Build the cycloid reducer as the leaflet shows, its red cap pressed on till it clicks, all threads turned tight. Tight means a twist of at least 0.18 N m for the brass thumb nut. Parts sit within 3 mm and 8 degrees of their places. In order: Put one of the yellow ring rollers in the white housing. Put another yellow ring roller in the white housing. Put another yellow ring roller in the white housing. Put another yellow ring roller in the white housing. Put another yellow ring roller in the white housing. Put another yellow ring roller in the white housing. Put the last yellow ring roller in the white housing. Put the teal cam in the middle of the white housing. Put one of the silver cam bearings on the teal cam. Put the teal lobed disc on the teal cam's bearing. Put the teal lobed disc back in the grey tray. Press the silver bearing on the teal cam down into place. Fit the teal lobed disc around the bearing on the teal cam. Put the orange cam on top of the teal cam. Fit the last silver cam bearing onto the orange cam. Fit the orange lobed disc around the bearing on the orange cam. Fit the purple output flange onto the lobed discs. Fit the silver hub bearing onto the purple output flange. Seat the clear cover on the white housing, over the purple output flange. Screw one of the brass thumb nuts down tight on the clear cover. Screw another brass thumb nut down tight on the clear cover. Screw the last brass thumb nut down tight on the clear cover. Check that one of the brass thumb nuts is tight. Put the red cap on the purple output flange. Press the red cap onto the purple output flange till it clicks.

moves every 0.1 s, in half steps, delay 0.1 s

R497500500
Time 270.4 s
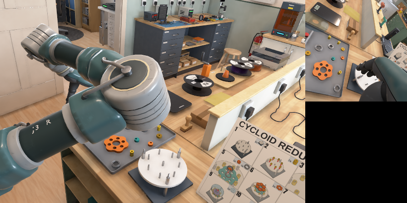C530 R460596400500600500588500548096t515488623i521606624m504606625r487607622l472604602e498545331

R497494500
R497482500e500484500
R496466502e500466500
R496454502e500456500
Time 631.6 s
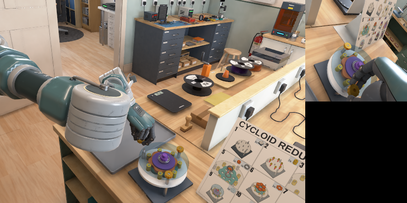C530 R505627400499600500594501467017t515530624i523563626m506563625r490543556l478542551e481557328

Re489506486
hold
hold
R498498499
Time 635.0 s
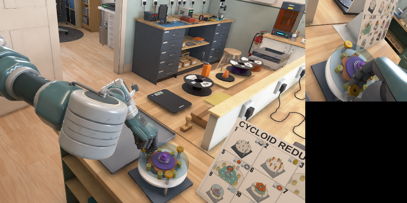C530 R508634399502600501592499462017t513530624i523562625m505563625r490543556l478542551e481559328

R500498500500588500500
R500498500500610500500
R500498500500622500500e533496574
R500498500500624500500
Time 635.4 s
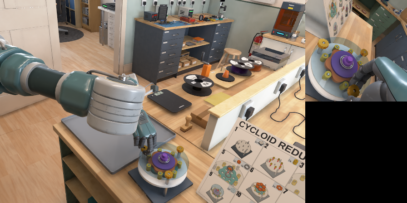C530 R508634398502600501550500413017t514530624i523562625m506562625r490543556l478542551e488557342

R501496498498624499500
R501498498498624499500
R501498498501624498500e505508512
R501498498501624498500
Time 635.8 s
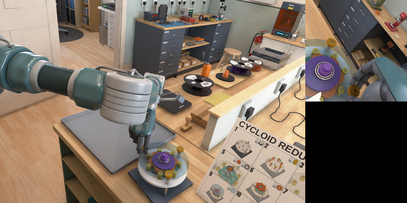C530 R508634398501600498466499406017t514530624i523562625m506562625r490543556l478542551e492559352

R499498496501624498500
R499498496500624500500
R499498496502624501500
R499498496502624499500t506521493m500490496
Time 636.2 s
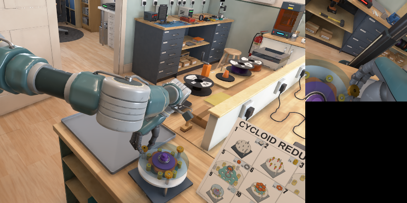C530 R508634398500600497406499465017t514530624i523562625m506562625r490543556l478542551e491561348

R497498495501626498500
R497500497500626500500
R497500497500624500500
R495500496501620498500
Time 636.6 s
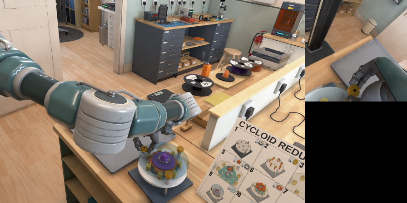C530 R508634398498600498413499549017t515530624i523562625m506562625r490543556l478542551e484561333

R495500496502604499500
R495498496502582499500
R495500496500556500500e463500462
R495500496500534500500
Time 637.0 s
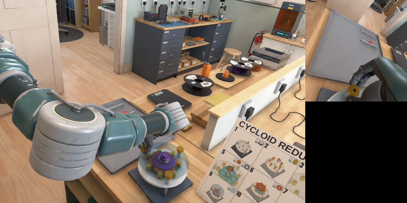C530 R508634398498600500463499593017t515530624i523562625m506563625r490543556l478542551e473560318

R495498496500518500500
hold
hold
R495500496500498500500t503516496i499491497m500492497
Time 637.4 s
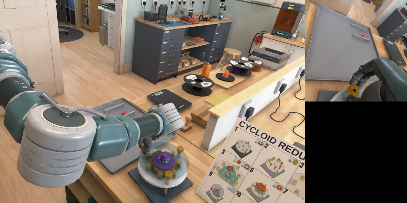C530 R508634398498600500473499596017t515530624i523562625m506563625r490543556l478542551e470560315

Rt501505499i500497499m500497499
R495500496500494500500t500499500i500501500m500501500
R495500496498488499500t500499500m500501500
R495500496498470499500t500498500i499502500m500502500
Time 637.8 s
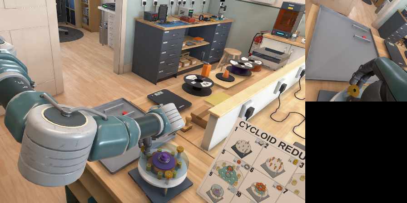C530 R508634398498600501470499595021t514528625i524564626m506564626r490543556l478542551e470560316

R496500499498446499500t501498500i500502500m500502500
R496500499500416500500t501495500i500506500m500505500r500499501l500499501
R498498499500394500500m500505499r500499502
R500498500500382500500r500498506l500499504
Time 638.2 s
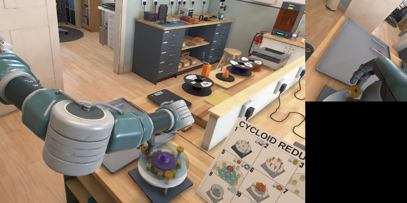C530 R508634398498600499432499573028t515525625i524568626m506568626r490542556l478541551e476561322

R498498501500378500500i500501500m501501500r500499504l500499503
R498496501500378500500r500499503l501499506e545502582
R498496499498380499500r500498503
R500496500499380498500r500498503l501499504
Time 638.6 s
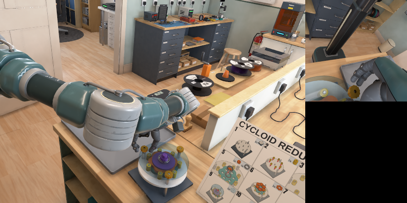C530 R508634398499600500400499496032t515523625i524570626m506571625r490541561l478540556e487563339

R498498499498380499500r500499503l500500502
R498498499498380499500
R498498499498378499500l500500501e508488521
R498498501500378500500r500501501
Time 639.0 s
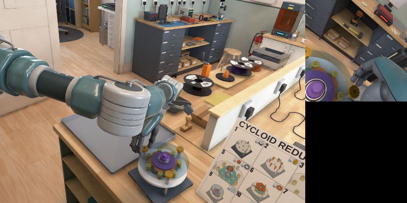C530 R508634398500600499437500422032t515523625i524570626m507570625r490539564l478539559e491563349

R498498501500380500500
R498498501500382500500r500501501
R498498501500380500500
R496498501500380500500
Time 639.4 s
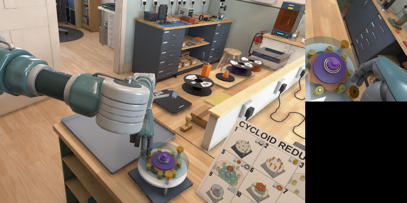C530 R508634398501600501518500402032t515523625i524570626m507570625r490540565l479539560e491561348

R496500501500380500500
R495500503500380500500
R495498503500380500500
R496498501500380500500
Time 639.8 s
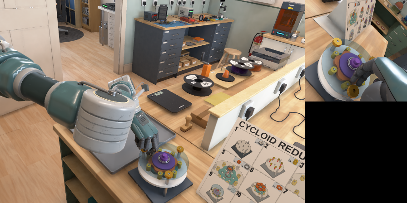C530 R508634398500600501586501450032t515523625i524570626m507570625r490540566l479539560e484561334

R496498499500384500500
R496498499502400501500
R498498499502422501500
R499498502502448499500
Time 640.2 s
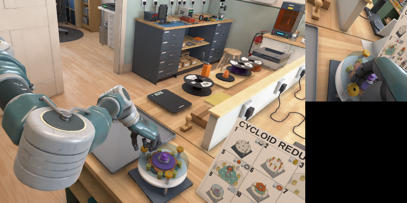C530 R507633398499600500597501524032t515523625i524570626m507570625r490540566l479539560e469561315

R500500500502468499500
R500500500500484500500e482506489
hold
hold
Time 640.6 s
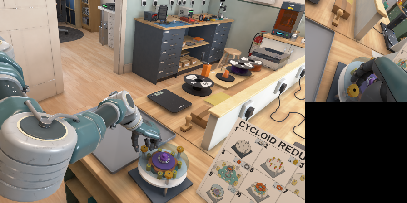C530 R508633398500600500590501544032t515523625i524570626m507570625r490540566l479539560e464561310

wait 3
Rt500506500i500494500m500495500
hold
R496500501500502500500t500506500i500493500m500495500
Rt500505500i500493500m500494500
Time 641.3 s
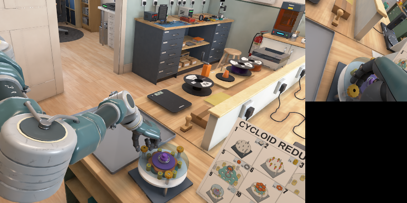C530 R508633398499600500590501543024t515527625i524566626m507567625r490540566l479539560e464562310

R498498501500502500500t500502500i500498500m500499500
R498498501500504500500t500507498i499495498m500496498l500500499
R496500501500516500500t501516495i499492497m499493497r500500497l500500497
R496500501500534500500t502522492i498489496m499490495l501500497
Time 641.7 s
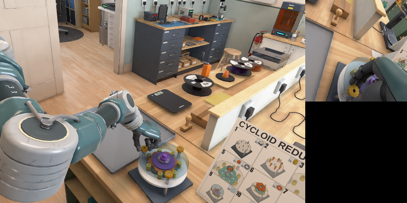C530 R508633398499600500591501541020t515529625i524563626m507565626r490540566l479539560e464562310

R498498501500568500500r500500497
R500498500500600500500i498488496m500488496r500500497l501501498
R500498500498618499500t503520493i498487496l501500498e583492593
R500498500498622499500r500500497l500500498
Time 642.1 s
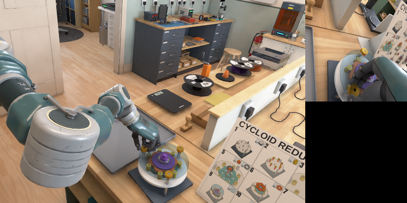C530 R508634399499600501600501498017t514531624i524563626m506565625r490540562l479539556e473562319

R500498500498624499500r500500497l500500498e570490604
R498498499498624499500
R499496498498624499500t504521493i498489497r499501498l500501498
R497498497500624500500
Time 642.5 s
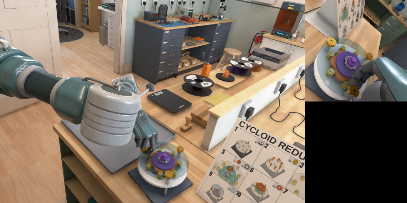C530 R508634399500600501563501423017t514530624i524562625m507564625r491540559l479540554e487560340

R496498499500626500500e518506547
R496498499500624500500i498489496r500501498l500501499
R496498499500624500500
R494498498501624498500
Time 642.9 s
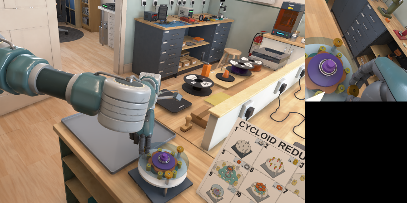C530 R508634398500600500480500402017t515530624i524562626m507564626r490541557l478541552e491562350

R494498498501624498500t504522492r500502499l500501499e495502482
R494498498500622500500
R494498500502622501500
R494498500502622499500
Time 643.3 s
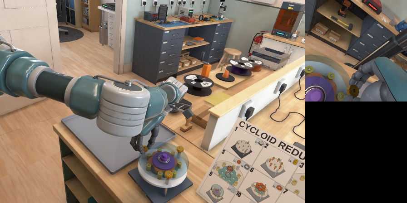C530 R508634398501600499412500453017t515530624i525561626m507563625r490543556l478542551e490563347

R494498500501624498500
R494498500501624498500
R494500500501624498500
R493500502502620499500
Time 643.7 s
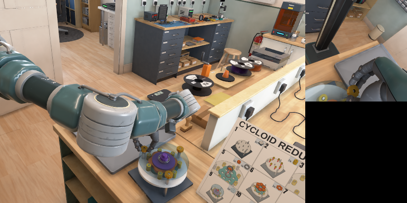C530 R508634398500600499408501538017t516530624i524561626m507563625r490543556l478542551e483563332

R493498502502604499500
R493498502502582499500
R495500503501554498500
R493498502501534498500
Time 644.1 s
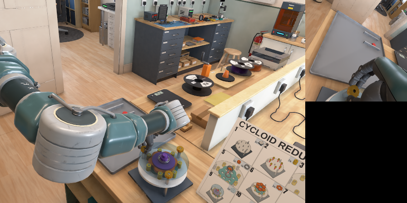C530 R508634398499600499458501591017t515530624i524561625m506563625r490543556l478542551e472561318

R493498502501516498500
hold
hold
hold
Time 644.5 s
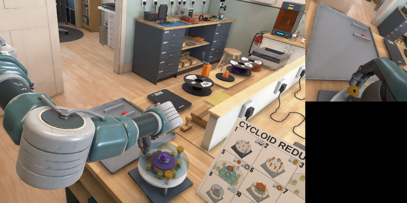C530 R508634398499600499474500596017t515530624i524561625m506563625r490543556l478542551e470561315

Rt503514496i498494498m500494497
Rt500502500i500499500m500499500
R495500503500494500500t500499500i500501500m500501500
R496500501500486500500t500499500i500502500m500502500
R496500499501466498500t501499500i500503500m500502500
